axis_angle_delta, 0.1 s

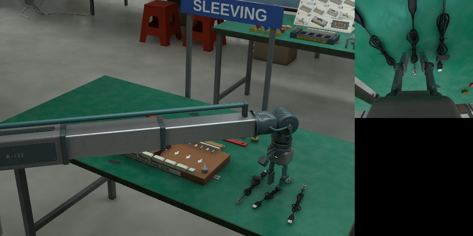R 999 -217 44, 0 0 -100, -38 92 0, 30. Base. Camera 186 -1218 903, 37 81 -45, 91 -41 1

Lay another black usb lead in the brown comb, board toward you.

position: -0.5 -0.1 -2.3
